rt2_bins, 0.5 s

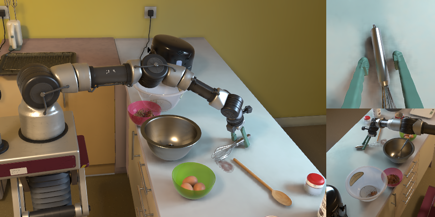R 53 -811 19, 26 -43 -87, -86 -51 -1, 50. Camera -1119 -56 940, 82 -27 -50, -28 -96 6

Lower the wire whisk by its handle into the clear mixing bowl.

0 128 128 127 128 129 128 254
